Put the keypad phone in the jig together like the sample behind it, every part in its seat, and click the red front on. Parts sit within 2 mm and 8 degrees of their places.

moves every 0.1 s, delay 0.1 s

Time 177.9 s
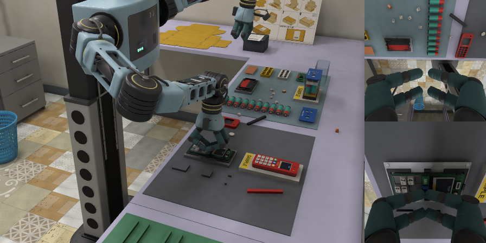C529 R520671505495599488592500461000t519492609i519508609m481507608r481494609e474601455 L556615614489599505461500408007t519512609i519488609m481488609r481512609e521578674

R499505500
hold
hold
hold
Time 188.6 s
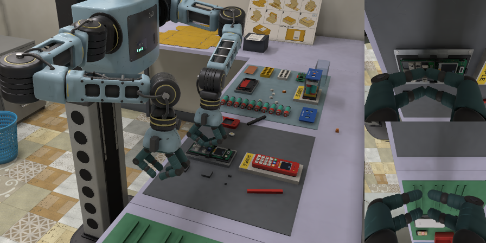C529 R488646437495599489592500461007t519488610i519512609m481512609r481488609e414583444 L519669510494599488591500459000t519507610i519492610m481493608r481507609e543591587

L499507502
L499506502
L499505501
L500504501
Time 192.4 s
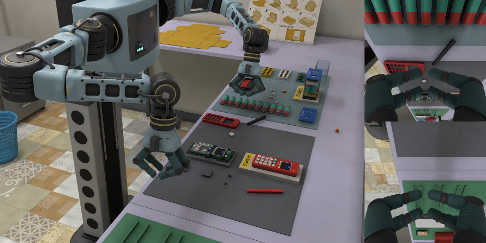C529 R488645438495599489592500461007t519488610i519512609m481512609r481488609e414583444 L564656581486593466592500461008t519512610i519488609m481488609r481512609e535585661

L542502568494500502500
L538510562495500502500
L532520553495500502500
L521528536496499502500
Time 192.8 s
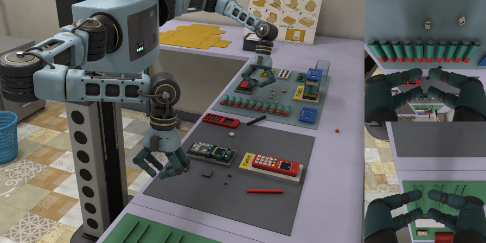C529 R488645438495599489592500461007t519488610i519512609m481512609r481488609e414583444 L575658599483590460592500461008t519512610i519488609m481488609r481512609e528586668

L511529519497499501500
L503521506
L500511501499500500500
hold
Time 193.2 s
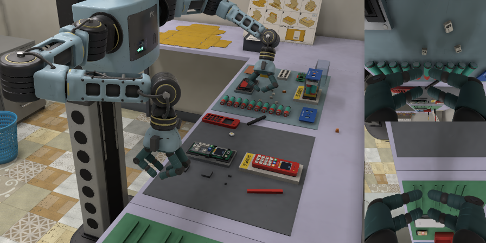C529 R488645438495599489592500461007t519488610i519512609m481512609r481488609e414583444 L578666603482589457592500461008t519512610i519488609m481488609r481512609e529589667

hold
hold
L499499500
hold
hold
L499499499
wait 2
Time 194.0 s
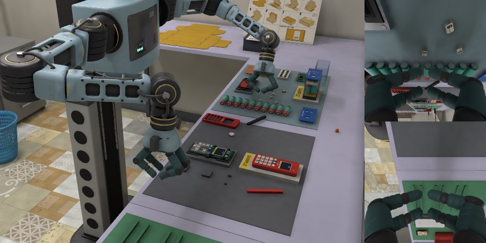C529 R488645438495599489592500461007t519488610i519512609m481512609r481488609e414583444 L578666603482589457592500461008t519512610i519488609m481488609r481512609e529589667

L499499500
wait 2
L500511506501502500500
L501522511501503500500e507503493
L501527510
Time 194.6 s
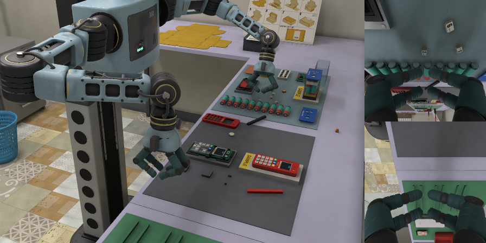C529 R488645438495599489592500461007t519488610i519512609m481512609r481488609e414583444 L578668604482589458592500460008t519512610i519488609m481488609r481512609e530589666

L501521506
L500512503
L499505501500500499500
hold
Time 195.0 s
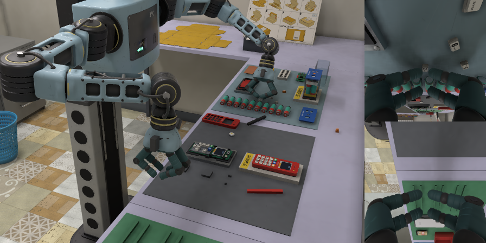C529 R488645438495599489592500461007t519488610i519512609m481512609r481488609e414583444 L579675606481589458591500458008t519512610i519488609m481488609r481512609e531590665

hold
hold
Lt500494499i500505499m500505500r500495500
hold
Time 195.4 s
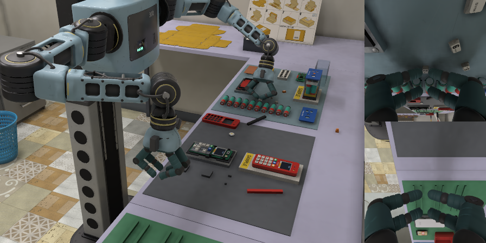C529 R488645438495599489592500461007t519488610i519512609m481512609r481488609e414583444 L579675606481589458591500459004t519510609i519490609m481490609r481510609e531590665

Li500505500m500505500r500495500
Lt500496500i500505500m500505500r500495500
Lt500499499i500501499m500501499r500499499
Li500502497m500501498r500499498
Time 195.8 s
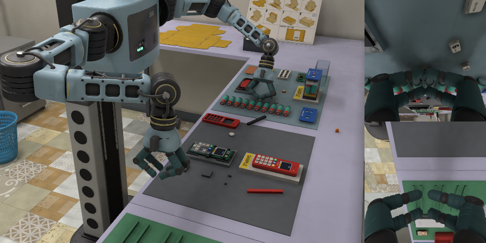C529 R488645438495599489592500461007t519488610i519512609m481512609r481488609e414583444 L579675606481589458591500459000t519507610i519492610m481493610r481507610e531590665

hold
Lt500497499i500504498m500503499r500497499
Lr500497499
hold
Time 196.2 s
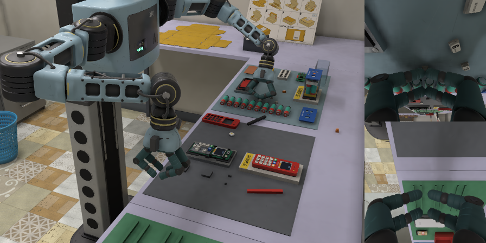C529 R488645438495599489592500461007t519488610i519512609m481512609r481488609e414583444 L579675606481589458591500459000t519507609i519492609m481494609r481507609e531590665

hold
L499499500
L499498500
L499497500
L499495500
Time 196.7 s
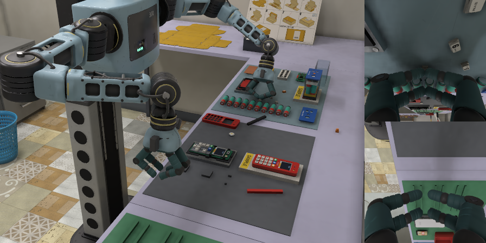C529 R488645438495599489592500461007t519488610i519512609m481512609r481488609e414583444 L579675606481589458591500459000t519507610i519492610m481494609r481507609e531590665

L499488500
L499478500
L497463497
L493452491
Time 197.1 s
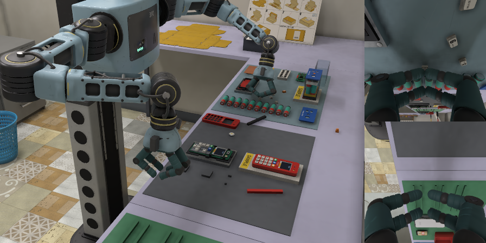C529 R488645438495599489592500461007t519488610i519512609m481512609r481488609e414583444 L579670606482589458591500459000t519507610i519491610m481494609r481507609e530588667

L483454474
L472465457
L464480442
L460491435
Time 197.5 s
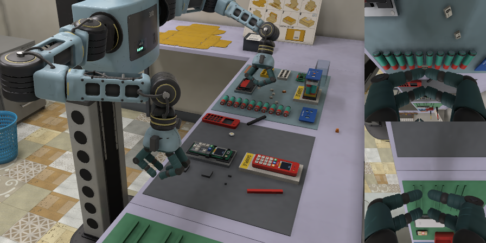C529 R488645438495599489592500461007t519488610i519512609m481512609r481488609e414583444 L573656596482589459591499459000t519507610i519491610m481494609r481507609e528586668

L458497433e521498479
L457499432
L457500432499499500500
L457500433
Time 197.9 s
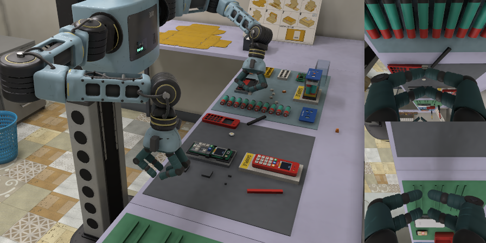C529 R488646438495599489592500461007t519488610i519512609m481512609r481488609e414583444 L557655571482589459591500459000t519507610i519491610m481494609r481507609e536585660

L457500433
L457500433e528501450
L457500432e527498442
L457499432
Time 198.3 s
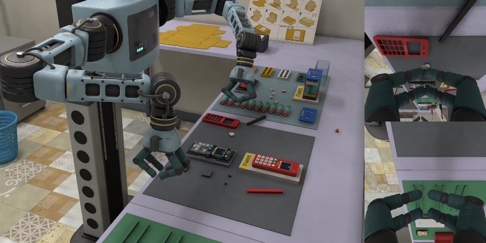C529 R488646438495599489592500461007t519488610i519512609m481512609r481488609e414583444 L543655548482589459591499459000t519507610i519492610m481494609r481507609e545585644

L456499432
L457500433499499500500
L457501433
L458503434
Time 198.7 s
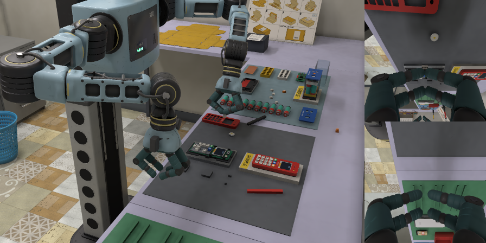C529 R488646437495599489592500461007t519488610i519512609m481512609r481488609e414583444 L529655525482590459592500460000t519507610i519492610m481494609r481507609e551586621

L462513441
L469525452498499501500e491516446
L480532470
L490532486
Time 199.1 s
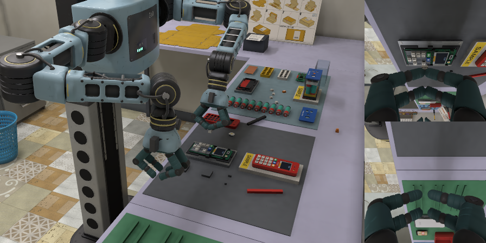C529 R488646437495599489592500461007t519488610i519512609m481512609r481488609e414583444 L518661508482589458592500460000t519507610i519491610m481494609r481507609e548590601

L497522497
L500512501
L500504501500500499500
hold
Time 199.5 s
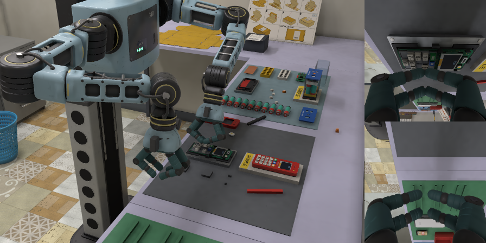C529 R488646438495599489592500461007t519488610i519512609m481512609r481488609e414583444 L518667506482589458592500461000t519507610i519491610m481494609r481507609e547593600

hold
hold
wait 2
L500500503
hold
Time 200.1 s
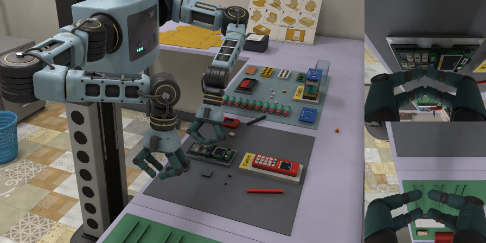C529 R488646437495599489592500461007t519488610i519512609m481512609r481488609e414583444 L518667506483589458592499461000t519507610i519491610m481494609r481507609e547593599

hold
hold
hold
L500502501
L500504501i500505496m500502498
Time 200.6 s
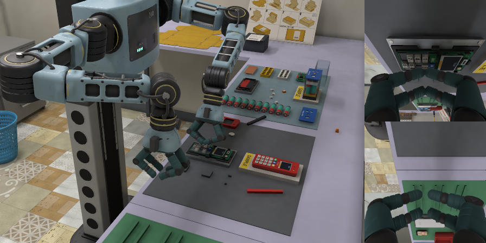C529 R488646437495599489592500461007t519488610i519512609m481512609r481488609e414583444 L518667507483589458592499461000t519507610i519491610m481494609r481507609e547593600

L500506502
L500506502
L500505501
L499504501
